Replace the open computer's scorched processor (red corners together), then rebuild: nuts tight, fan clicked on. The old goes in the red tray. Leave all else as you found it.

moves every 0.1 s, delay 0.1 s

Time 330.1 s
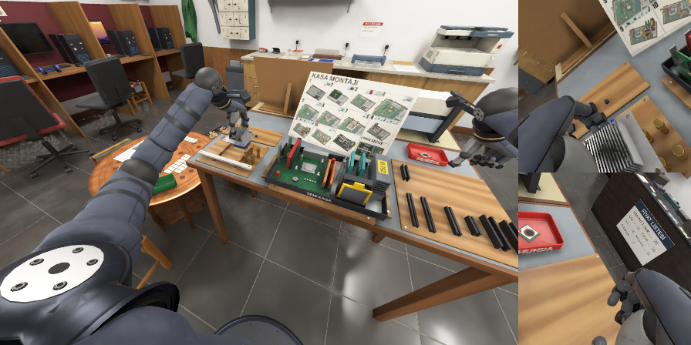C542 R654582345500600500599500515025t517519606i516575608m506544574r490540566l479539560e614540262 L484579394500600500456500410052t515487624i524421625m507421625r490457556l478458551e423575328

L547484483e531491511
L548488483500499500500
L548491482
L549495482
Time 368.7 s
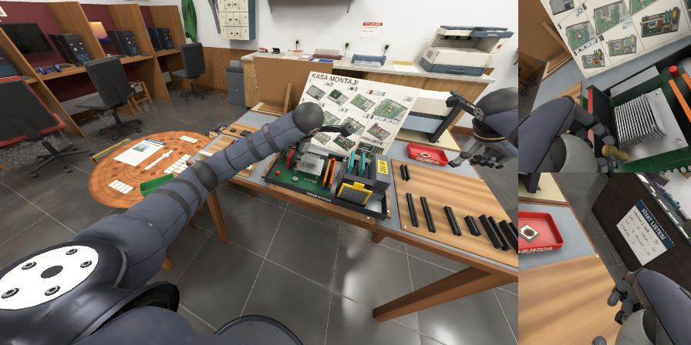C542 R654582345500600500599500515025t517519606i516575608m506544574r490540566l479539560e614540262 L535589366497600503483503402001t511465624i521442626m507455570r490458562l479460556e462580331

Lt504488498i500511496
Lt502493498i501507497
Lt497499499i504501499
Lt494502499i504498500
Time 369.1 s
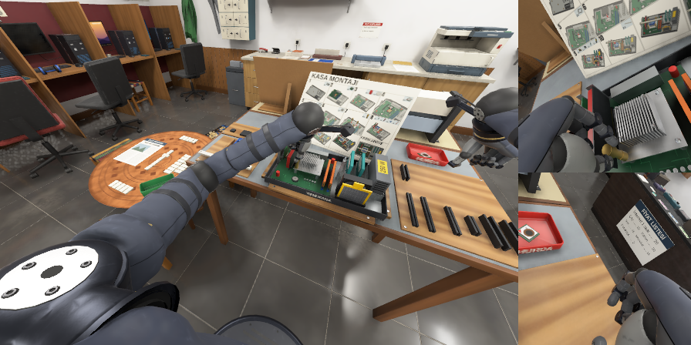C542 R654582345500600500599500515025t517519606i516575608m506544574r490540566l479539560e614540262 L535589366497600503483503402000t508463625i525445625m507455570r490458562l479460556e462580331

Lt497503499i502496500
Lt503506500i496493500
Lt510507500i491493500
Lt511505500i489495500
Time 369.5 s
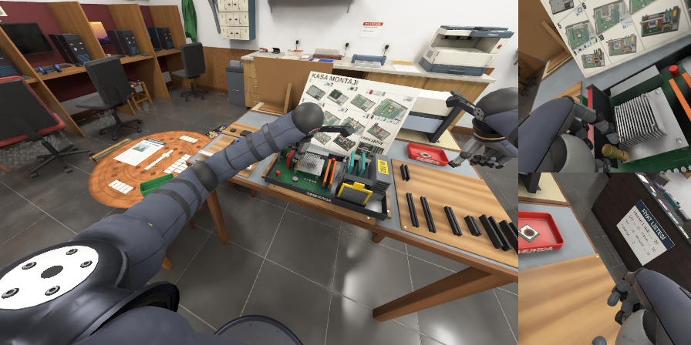C542 R654582345500600500599500515025t517519606i516575608m506544574r490540566l479539560e614540262 L535590366497600503483503402003t504466624i527441625m507455570r490458562l479460556e462580331

Lt499499500i501501500
Lt501500500i497499500m499501503r500500502l500501501
Lt502500500i497499500m499501504l500502503
Lt505497500i494497500r500501504l500501503
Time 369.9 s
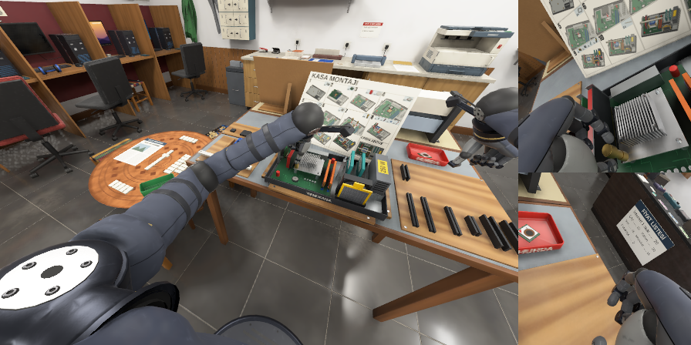C542 R654582345500600500599500515025t517519606i516575608m506544574r490540566l479539560e614540262 L535590366497600503483503402007t510469624i521438625m507456570r490458562l479460556e462580331

Lt503495500i497502500m500500502
Lt501496500i499503500
Li500504500
Lt500501500i500505500
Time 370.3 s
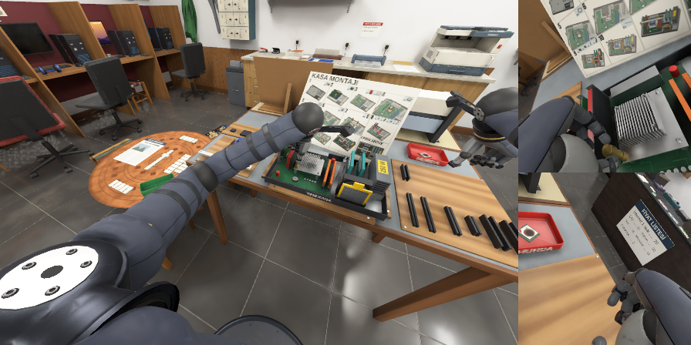C542 R654582345500600500599500515025t517519606i516575608m506544574r490540566l479539560e614540262 L535590366497600503483503402005t515467624i515437625m506456574r490459566l479461559e462580331

Lt501500500i500501500
Lt501495499i501504499
Lt501490497i501507497m500500497r500500497l500500498
Lt501487496i501510496l501500497
Lm500500497
Lm500500497r500500497l501499497
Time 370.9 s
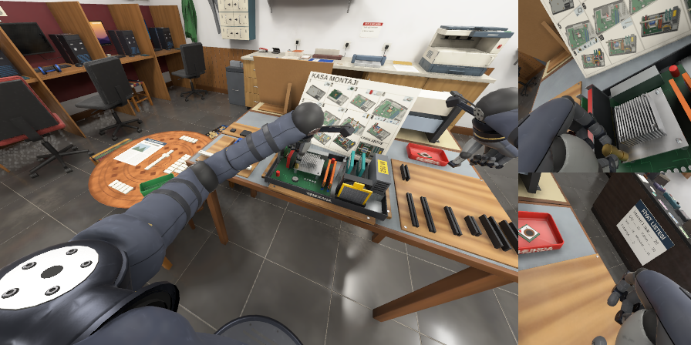C542 R654582345500600500599500515025t517519606i516575608m506544574r490540566l479539560e614540262 L535590366497600503483502402003t515466624i516440625m506456572r490459564l479461558e462580331

Li502510497m500500497
Lm500500497r500500497l500500498
Lm500500497r500500497l500500498
hold
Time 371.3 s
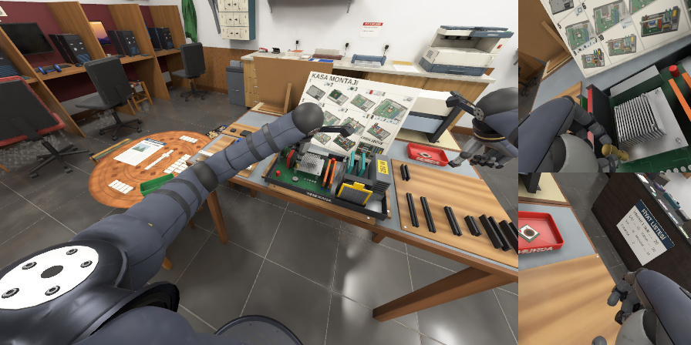C542 R654582345500600500599500515025t517519606i516575608m506544574r490540566l479539560e614540262 L535590366497600503483503402002t515465624i516440625m506456568r491459560l479460554e462580331

Lm500500497r499499497l500499498
hold
Lm500500497l500499498
hold
Li501510497m500499498r500499499l500499499
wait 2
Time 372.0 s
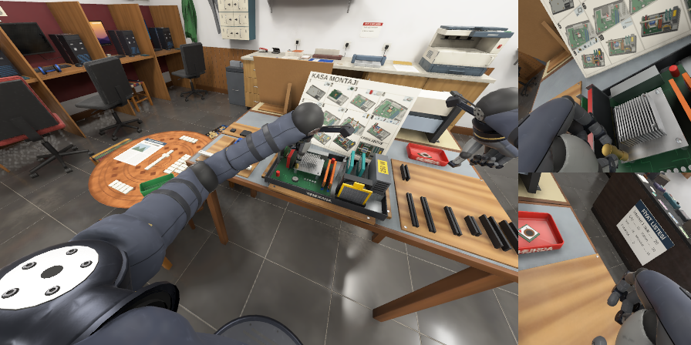C542 R654582345500600500599500515025t517519606i516575608m506544574r490540566l479539560e614540262 L535590366497600503483503402003t515466624i516440625m506455563r490458556l478458551e462580331

hold
Lt501491497i501509497m500500501r500500501l500500501
Lt500502500i500498500m500500502r500501502
Lt500505500i500495500m500500503l500501502
Lr500501502
Lt501503500m500500502r500500502l501501502
Lt501501500i499499500m500500502r500500502
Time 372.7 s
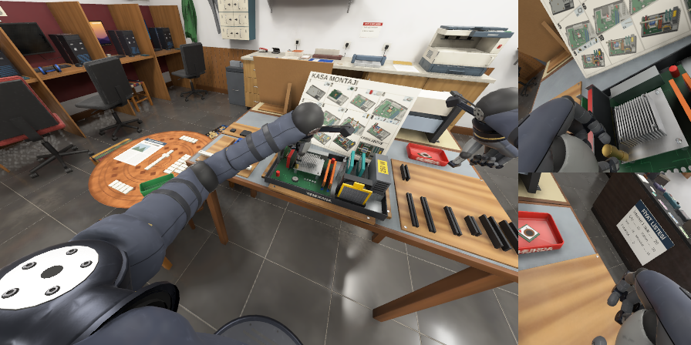C542 R654582345500600500599500515025t517519606i516575608m506544574r490540566l479539560e614540262 L535590366497600503483503402010t514470624i516435625m507455566r490459559l478459553e462580331

Lr500500502l501500502
Lt501496499i500504499m500500502
Lt501489498i502511498r500500501
Lt501484497i502516497r500500501
Lt498486497i502514497m500500501
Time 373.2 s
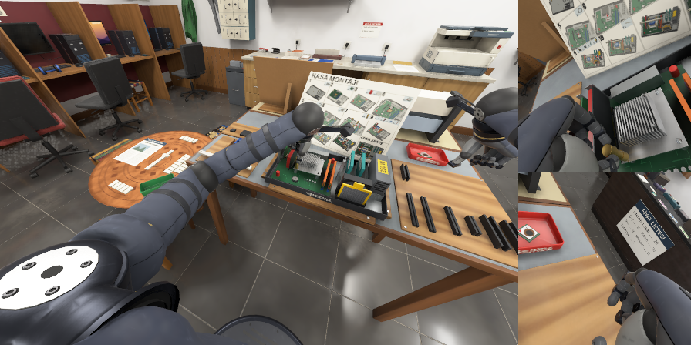C542 R654582345500600500599500515025t517519606i516575608m506544574r490540566l479539560e614540262 L535590366497600503483503402004t516466623i516439624m507455568r490459561l479459555e462580331

Li502513496
Lt498487496r500500501l500500501
Lt498486496i503514495
Lt498485496i504514495m500500501
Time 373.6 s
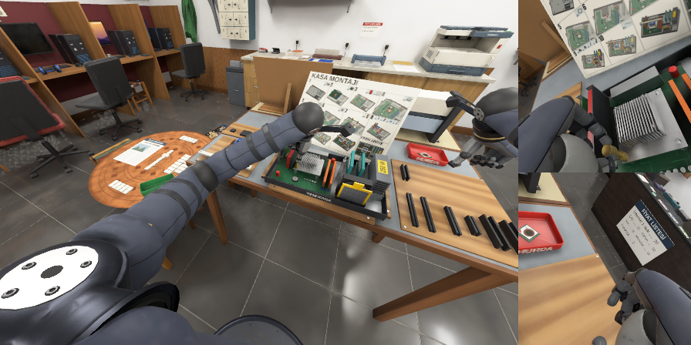C542 R654582345500600500599500515025t517519606i516575608m506544574r490540566l479539560e614540262 L535589366497600503483503402003t514465624i516440625m507455569r490459562l479459556e462580331

Lt498484496
Lt499484496i503514495
Lt501484496i502514495
Li500514496
